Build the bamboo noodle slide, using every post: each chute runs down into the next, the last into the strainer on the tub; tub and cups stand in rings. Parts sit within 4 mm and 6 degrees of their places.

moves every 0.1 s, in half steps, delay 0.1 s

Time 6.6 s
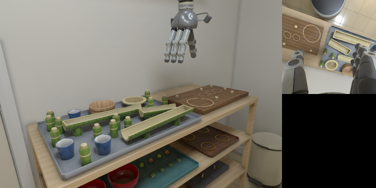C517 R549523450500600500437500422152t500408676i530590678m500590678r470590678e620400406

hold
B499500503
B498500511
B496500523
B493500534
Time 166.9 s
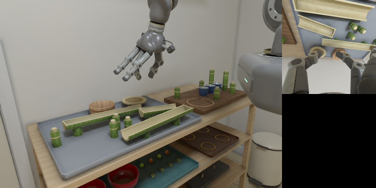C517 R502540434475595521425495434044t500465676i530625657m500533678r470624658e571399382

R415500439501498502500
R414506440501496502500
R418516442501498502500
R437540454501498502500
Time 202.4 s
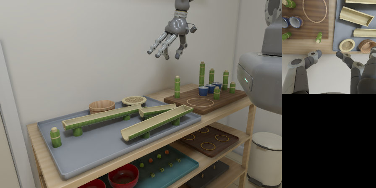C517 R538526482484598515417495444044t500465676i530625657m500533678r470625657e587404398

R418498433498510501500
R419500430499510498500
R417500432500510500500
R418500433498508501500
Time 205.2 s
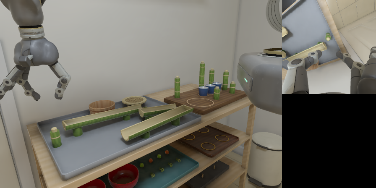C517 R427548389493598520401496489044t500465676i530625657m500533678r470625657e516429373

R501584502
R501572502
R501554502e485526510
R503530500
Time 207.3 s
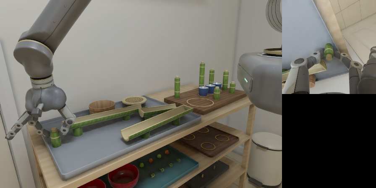C517 R428577389493598520401495489026t500473675i530622659m500523677r470622659e507444375

Rt500511497i500492506r500492506
Rt500511497i500492506r500492506
Ri500492505m500485495r500492505
Ri500492505r500492505
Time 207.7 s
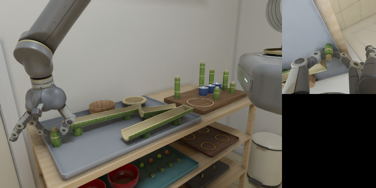C517 R428577389493598520401495489024t500474675i530613666m500522677r470613666e507444375

R500496500i500492505r500492505
R500470500i500492505r500492505
R500440500i500492505r500492505
R502414499i500493503r500493503
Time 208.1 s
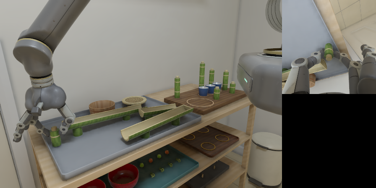C517 R427572389492598520401495489024t500475675i530602673m500522677r470602673e509440375

R503400500
R505394506
R512396511i500498501r500498501
R528406523
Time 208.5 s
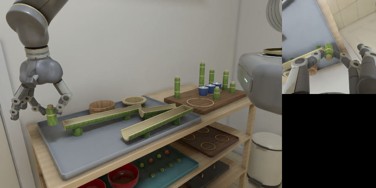C517 R428551390492598520401494489024t500475675i530596675m500522677r470596675e518427374

R544418539
R561442555
R575464565e562456526
R579484569e559464528
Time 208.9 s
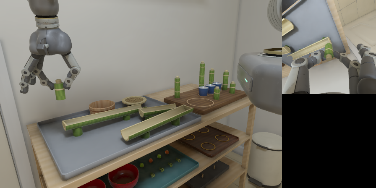C517 R439535399492598520401494488024t500475675i530595676m500522677r470595676e531416377

R580494571
R581500570
R581500570
R581500570
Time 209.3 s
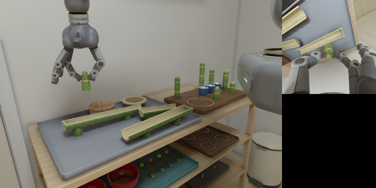C517 R457534415492598520401494488024t500475675i530595676m500522677r470595676e543410382

R581500570
R580500571
R580500571
R581500570500502497500
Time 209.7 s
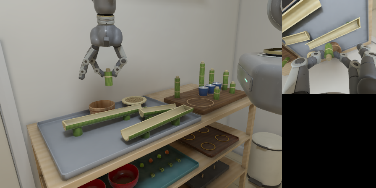C517 R475534431492598520401494489024t500475675i530595676m500522677r470595676e553406385

R580498568
R580500568
R581500570502500499500
R580500571
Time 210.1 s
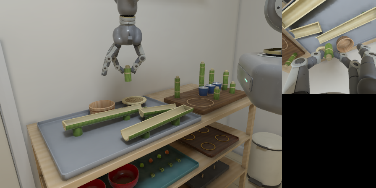C517 R493534446493598520401495489024t500475675i530595676m500522677r470595676e562404388

R580500568
R580500568
R580500568
R581500570
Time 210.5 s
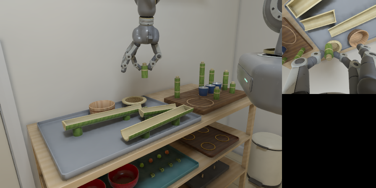C517 R511534462493598521401496489024t500475675i530595676m500522677r470595676e569404392

R581500570e538506528
R579500569
R580500571502500499500
R580500568
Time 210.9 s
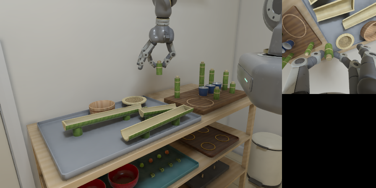C517 R529534477493598521401496489024t500475675i530595676m500522677r470595676e577405399

R579502567
R573506563
R563514554
R544522539
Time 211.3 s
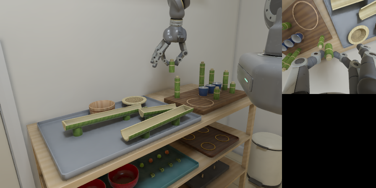C517 R546535492494598521401496489024t500475675i530595676m500522677r470595676e584409406

R528528523
R515518511
hold
R500498500
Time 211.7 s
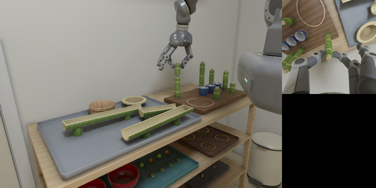C517 R551540496494598521401496489024t500475675i530595676m500522677r470595676e585411409

R499500498
hold
R500504500
R500506500
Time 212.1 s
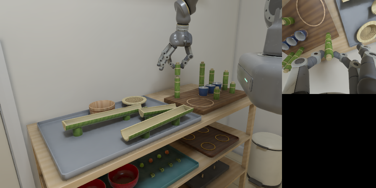C517 R551540496494597521401496489024t500475675i530595676m500522677r470595676e585411409

R500508500
R500510500
R499510498
R499508498
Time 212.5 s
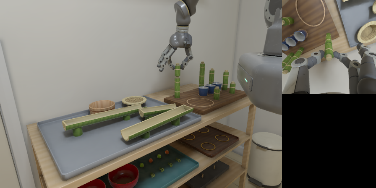C517 R551542496494597521401496489024t500475675i530595676m500522677r470595676e584412410

R500508500
R500510500
R500508500
R500508500
